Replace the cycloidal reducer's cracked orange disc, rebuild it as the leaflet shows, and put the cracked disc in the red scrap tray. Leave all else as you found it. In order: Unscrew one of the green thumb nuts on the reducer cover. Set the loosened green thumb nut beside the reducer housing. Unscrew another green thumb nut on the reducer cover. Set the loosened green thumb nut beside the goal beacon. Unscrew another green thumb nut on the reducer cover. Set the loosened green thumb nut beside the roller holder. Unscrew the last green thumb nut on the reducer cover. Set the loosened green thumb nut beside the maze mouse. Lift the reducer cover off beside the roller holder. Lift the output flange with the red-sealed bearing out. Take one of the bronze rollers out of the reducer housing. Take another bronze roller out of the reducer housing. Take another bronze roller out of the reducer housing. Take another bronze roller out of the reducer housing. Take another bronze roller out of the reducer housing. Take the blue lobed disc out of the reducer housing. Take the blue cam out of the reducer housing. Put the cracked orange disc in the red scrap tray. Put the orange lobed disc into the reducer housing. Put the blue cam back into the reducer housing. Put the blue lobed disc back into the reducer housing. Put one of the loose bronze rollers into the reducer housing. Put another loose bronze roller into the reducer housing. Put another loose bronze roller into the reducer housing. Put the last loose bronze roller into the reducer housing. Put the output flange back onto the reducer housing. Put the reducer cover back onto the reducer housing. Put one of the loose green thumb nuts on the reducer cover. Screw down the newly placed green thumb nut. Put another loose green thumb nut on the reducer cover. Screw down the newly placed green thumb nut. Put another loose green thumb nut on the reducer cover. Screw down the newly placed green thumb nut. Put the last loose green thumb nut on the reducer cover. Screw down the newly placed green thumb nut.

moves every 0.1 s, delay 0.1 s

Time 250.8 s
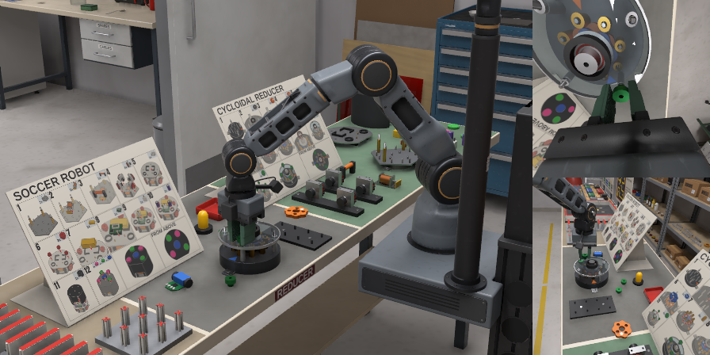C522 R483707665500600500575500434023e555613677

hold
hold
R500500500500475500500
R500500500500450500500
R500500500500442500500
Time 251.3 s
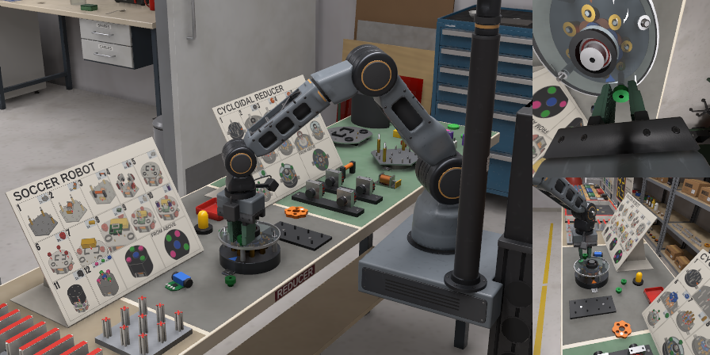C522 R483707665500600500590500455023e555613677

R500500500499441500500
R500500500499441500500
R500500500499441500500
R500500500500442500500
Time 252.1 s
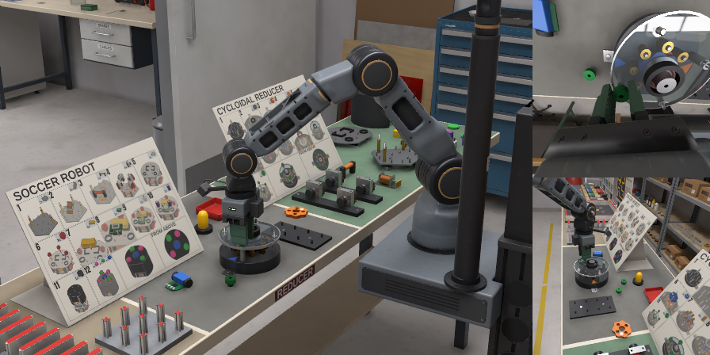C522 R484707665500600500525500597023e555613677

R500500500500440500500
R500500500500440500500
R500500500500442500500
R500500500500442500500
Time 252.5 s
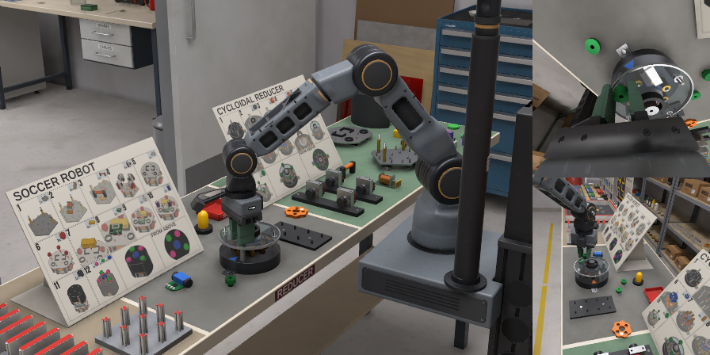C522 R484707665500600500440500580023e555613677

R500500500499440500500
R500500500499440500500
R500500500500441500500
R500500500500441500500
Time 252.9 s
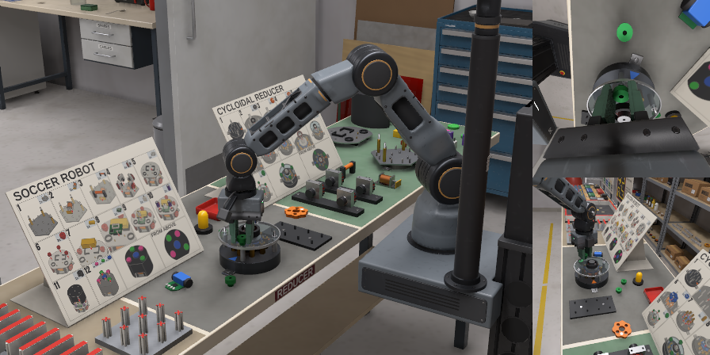C522 R484707665500600500400500503023e555613677

R500500500500442500500
R500500500500441500500
R500500500500441500500
R500500500499440500500
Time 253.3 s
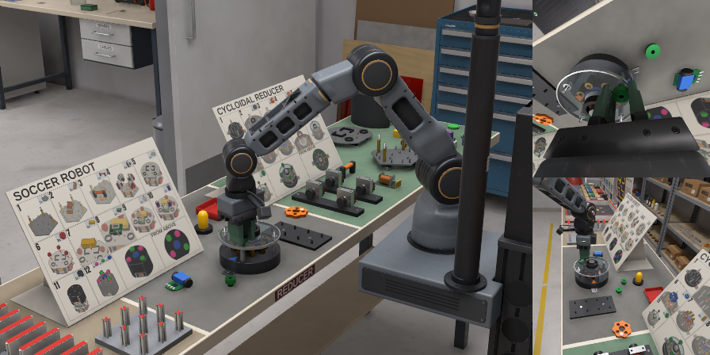C522 R483707665500600500434500425023e555613677

R500500500499445500510
R500500500500466500507
R500500500500487500500
hold
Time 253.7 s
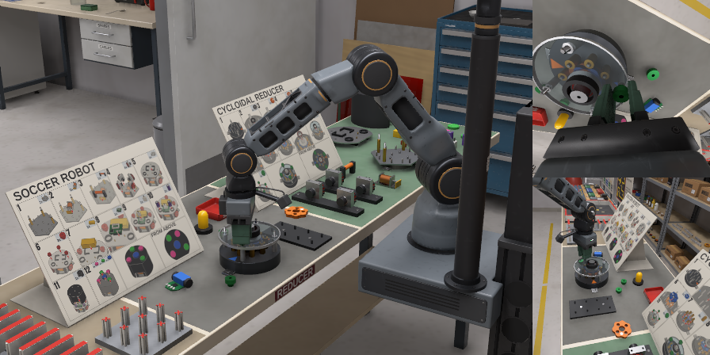C522 R483707665500600500493500400024e555613677

hold
hold
R500500500500505500500
R500500500500525500500
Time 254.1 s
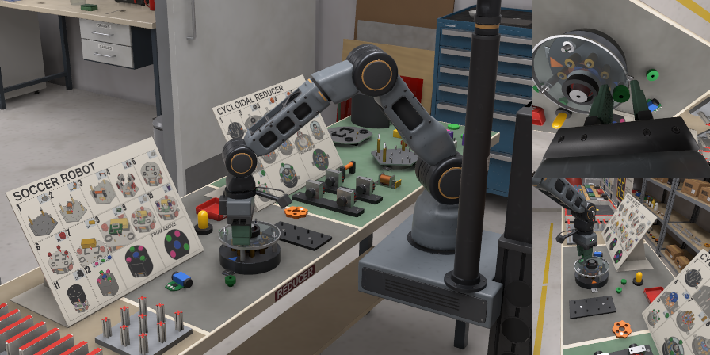C522 R483707665500600500493500400030e555613677

R501500500500547500500
R501500500500557500500
R500500500500559500500
R500500500501560500500
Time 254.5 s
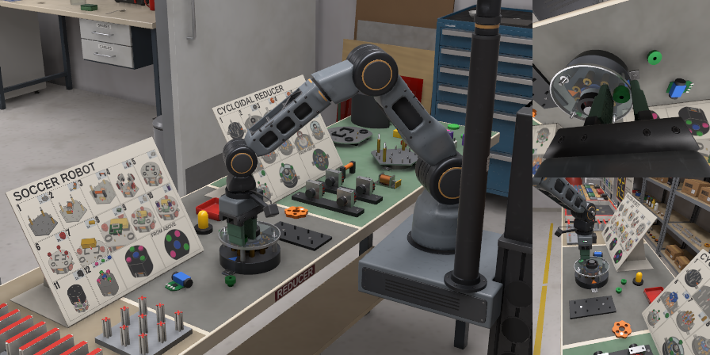C522 R484707665500600500430500428030e555612677

R500500500501559500500
R500499500500558500500
R500500501500558500500
R500500501500559500500
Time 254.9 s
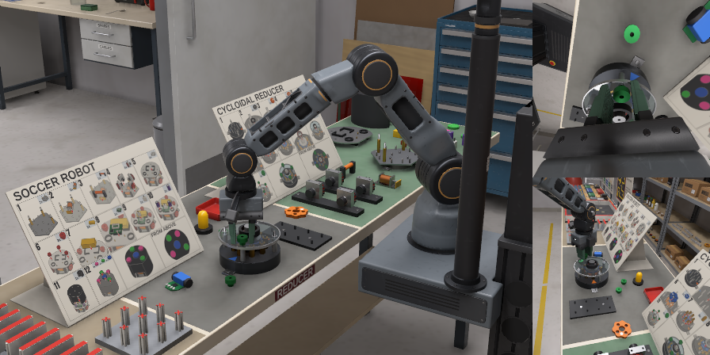C522 R484707665500600500400500509030e555613677

R500500500500560500500
R500500500500558500500
R500500500501558500500
R500500500501559500500
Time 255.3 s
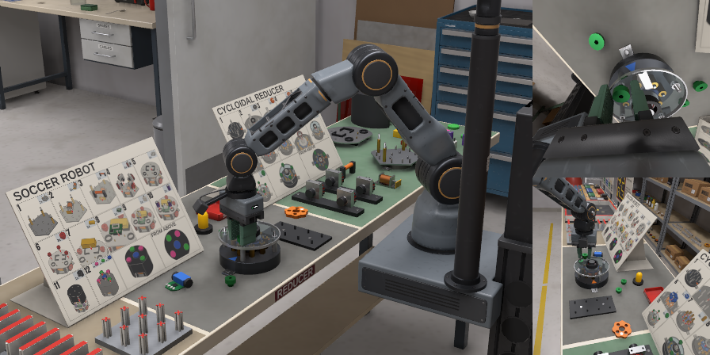C522 R484707665500600500445500583030e555612677

R500500500500559500500
R500500500500559500500
R500500500500559500500
R500500500500559500500
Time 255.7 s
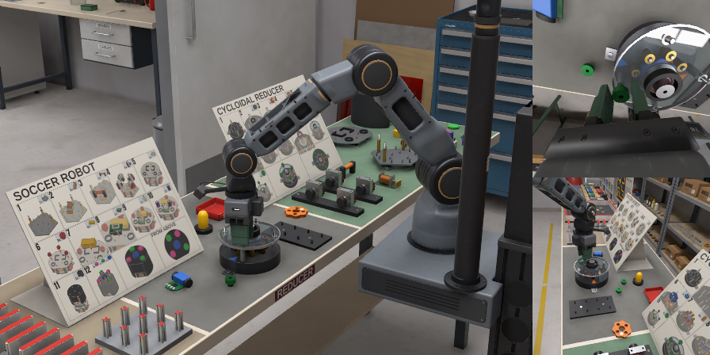C522 R484707665500600500530500595030e555613677

R500500500500559500500
R500500500500559500500
R500500500501558500500
R500499500501559500500
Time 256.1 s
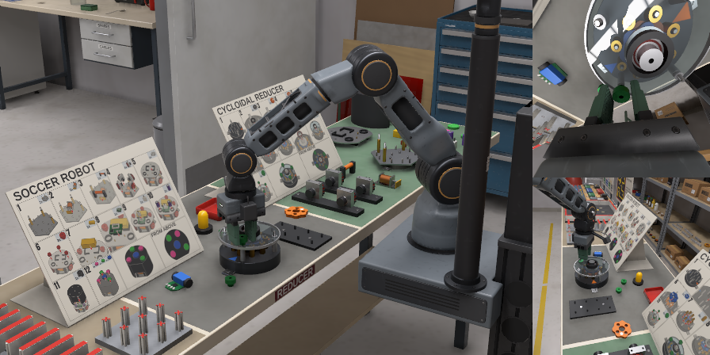C522 R484707665500600500593500536030e555613677

R500499500500559500500
R500500500500560500500
R500500500501555500488
R500500500501535500500
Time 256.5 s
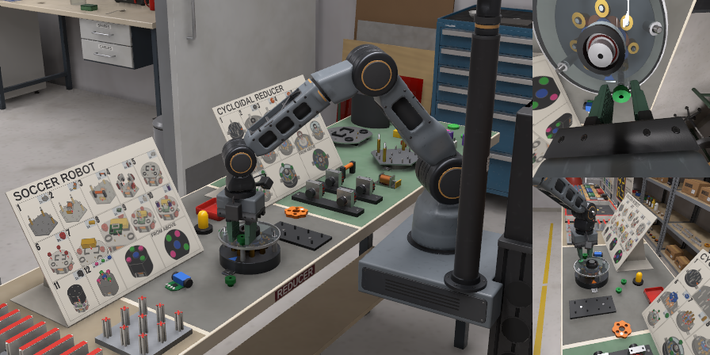C522 R484707665500600500587500450030e555613677

R500500500500512501500
hold
R501500500500495500500
R501500500500475500500
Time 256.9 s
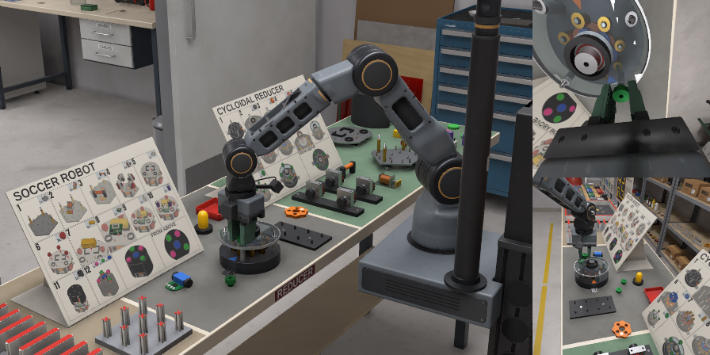C522 R483707665500600500576500435023e555613677

R501500500500453500500
R500500500500443500500
R500500501500441499500
R500500501500441499500
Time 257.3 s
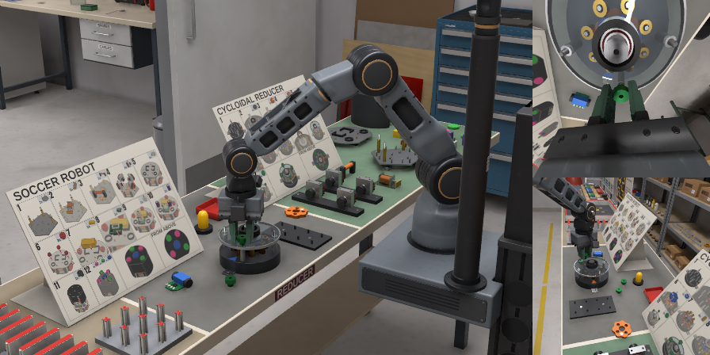C522 R484707665500600500600500498023e555612677

R500500500499441500500
R500500500499440500500
R500500500500441500500
R500500500500441500500
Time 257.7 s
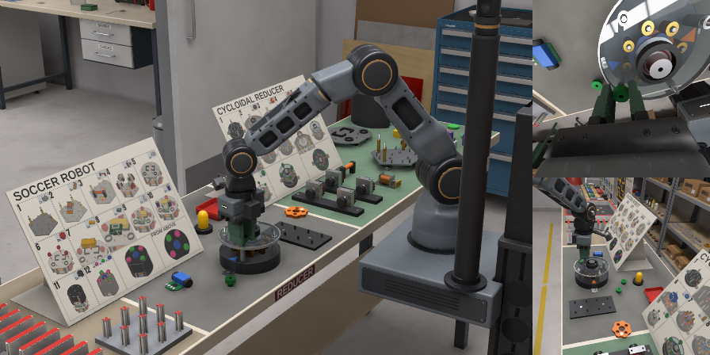C522 R484707665500600500564500577023e555613677

R500500500500441500500
R500500500500440500500
R500500500499440500500
R500500500499441500500
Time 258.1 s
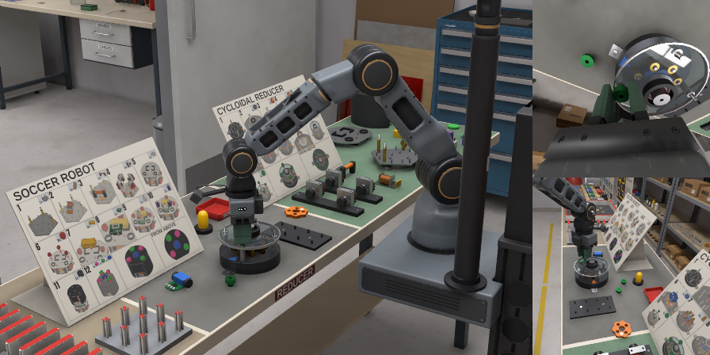C522 R484707665500600500480500598023e555612677

R500500500500441500500
R500500500500442500500
R500500500500441499500
R500500500500441500500
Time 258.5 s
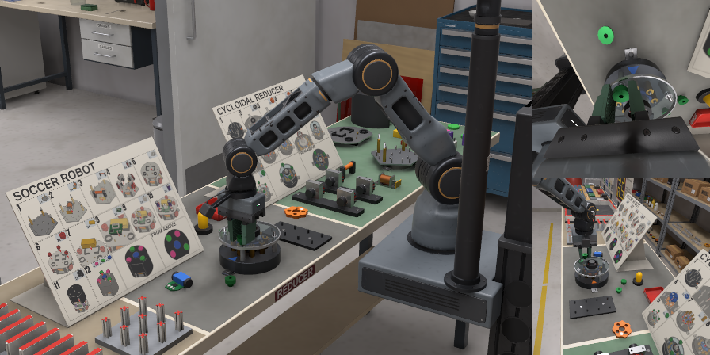C522 R484707665500600500412500547023e555612677

R500500500500441500500
R500500500499441500500
R500500500499441500500
R500500500500441500500
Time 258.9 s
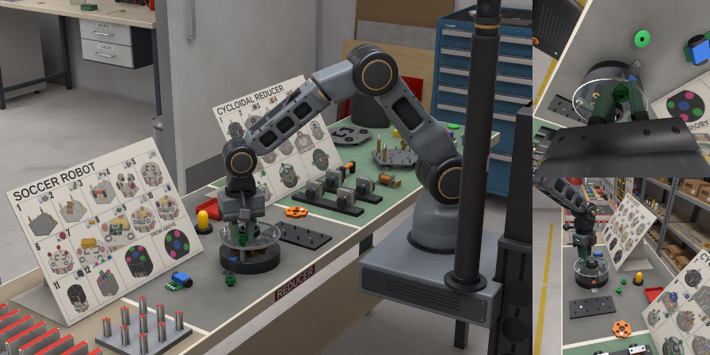C522 R483707665500600500408500460023e555612677

R500500500500441500500
R500500500500440500500
R500500500500445500510
R500500500499466500507
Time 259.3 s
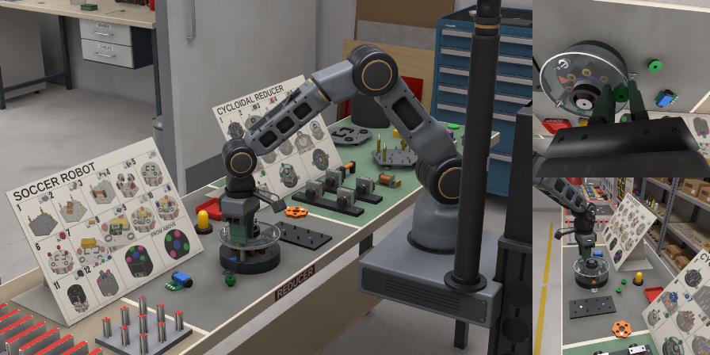C522 R483707665500600500473500404023e555613677

hold
hold
R500500500500500500500
hold
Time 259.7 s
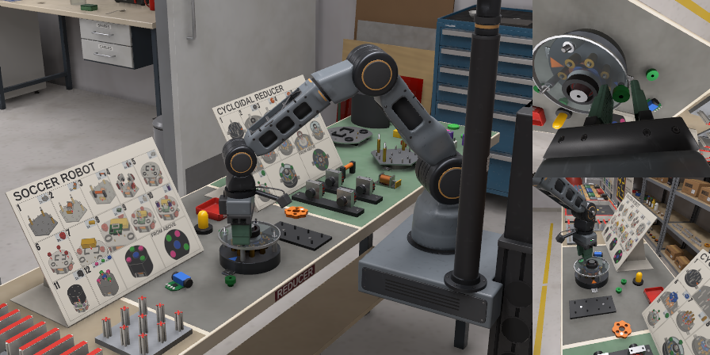C522 R483707665500600500493500400030e555613677

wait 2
R500500500500525500500
R500500500501550500500
R500500500501559500500
R500500500500558500500
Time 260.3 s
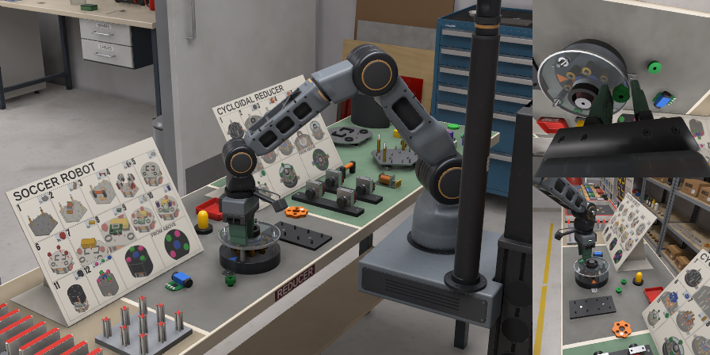C522 R483707665500600500457500410030e555613677

R501500500500559500500
R501500501501559500500
R500500500501560500500
R500500500500559500500
